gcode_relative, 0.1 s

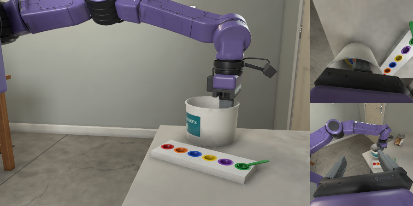R 376 -14 343, 40 84 -38, 91 -42 2, 94. L 659 170 45, -1 0 -100, -35 -94 0, 0. Camera 543 -497 262, -8 97 -24, 100 8 -1

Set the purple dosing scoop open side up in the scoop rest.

T2 G91 G1 X0.3 Y-0.2 Z-3.3 A0.0 B0.0 C0.0 S3.1
